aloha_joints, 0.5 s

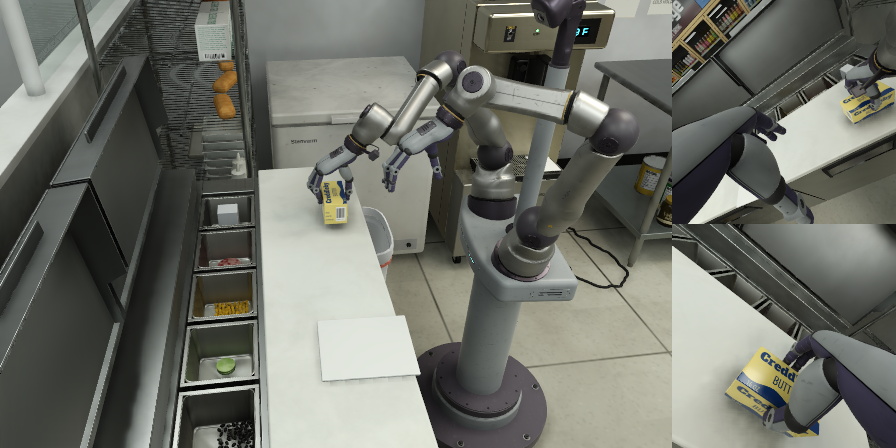R joints -40 39 96 -60 39 73, 560 65 194, 0 0 -100, 99 11 0, 58, tips 17 11 137, 26 85 138, 5 85 138, -15 85 134. L joints -31 -12 112 -45 65 51, 376 272 370, 0 0 -100, -98 -21 0, 106, tips 17 12 136, 28 -115 137, 5 -116 138, -18 -116 134. Camera 593 1391 1008, -3 -82 -56, -100 3 0
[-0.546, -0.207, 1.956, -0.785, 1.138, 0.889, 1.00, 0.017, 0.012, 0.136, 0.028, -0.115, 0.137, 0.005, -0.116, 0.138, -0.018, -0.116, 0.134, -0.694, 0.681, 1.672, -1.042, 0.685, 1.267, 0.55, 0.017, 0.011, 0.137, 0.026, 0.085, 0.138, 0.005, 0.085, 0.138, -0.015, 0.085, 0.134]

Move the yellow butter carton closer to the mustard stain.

[-0.545, -0.207, 1.956, -0.784, 1.137, 0.888, 1.00, 0.017, 0.012, 0.136, 0.028, -0.115, 0.137, 0.006, -0.116, 0.138, -0.018, -0.116, 0.134, -0.689, 0.703, 1.691, -1.095, 0.658, 1.328, 0.41, 0.017, 0.030, 0.135, 0.025, 0.075, 0.136, 0.005, 0.079, 0.136, -0.014, 0.081, 0.134]
